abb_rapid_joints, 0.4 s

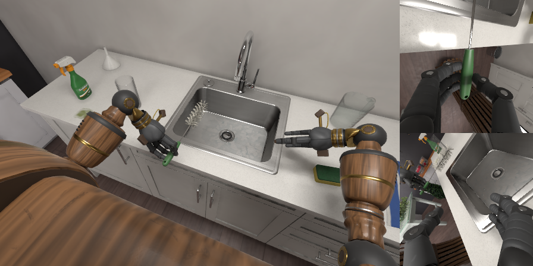R joints 32 6 69 62 -96 53, 638 -94 144, 4 84 -55, 71 -41 -58, 91, tips 0 -55 145, 23 53 147, 0 53 147, -23 53 147. L joints 3 36 109 71 -99 107, 447 274 122, 0 -54 -84, -5 -84 54, 17, tips 0 19 145, 23 -15 147, 0 -16 146, -23 -17 146. Torso joints 916. Camera 121 29 724, 58 24 -78, 38 -93 0
T_ROB_R: MoveAbsJ [32.4,6.0,69.0,62.5,-95.7,53.3], vmax, fine, tool0;
T_ROB_R: g_MoveTo 90.8;
T_ROB_R: Set_thumb [0.0,-55.3,145.1];
T_ROB_R: Set_index [23.0,53.2,147.0];
T_ROB_R: Set_middle [0.0,53.2,147.0];
T_ROB_R: Set_ring [-23.0,53.2,147.0];
T_ROB_L: MoveAbsJ [3.3,36.3,109.4,70.7,-99.5,107.2], vmax, fine, tool0;
T_ROB_L: g_MoveTo 17.2;
T_ROB_L: Set_thumb [0.0,18.6,144.7];
T_ROB_L: Set_index [23.0,-15.0,146.6];
T_ROB_L: Set_middle [0.0,-16.2,146.4];
T_ROB_L: Set_ring [-23.0,-16.7,146.0];
Set_torso [916.1];

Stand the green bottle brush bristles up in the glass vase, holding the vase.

T_ROB_R: MoveAbsJ [29.9,6.7,69.9,69.6,-93.4,69.5], vmax, fine, tool0;
T_ROB_R: g_MoveTo 91.4;
T_ROB_R: Set_thumb [0.0,-55.6,145.0];
T_ROB_R: Set_index [23.0,53.7,147.0];
T_ROB_R: Set_middle [0.0,53.6,147.0];
T_ROB_R: Set_ring [-23.0,53.6,147.0];
T_ROB_L: MoveAbsJ [4.6,24.0,110.3,69.1,-102.9,108.8], vmax, fine, tool0;
T_ROB_L: g_MoveTo 2.5;
T_ROB_L: Set_thumb [0.0,-6.8,132.1];
T_ROB_L: Set_index [23.0,-2.2,141.1];
T_ROB_L: Set_middle [0.0,-2.9,140.9];
T_ROB_L: Set_ring [-23.0,-4.6,141.6];
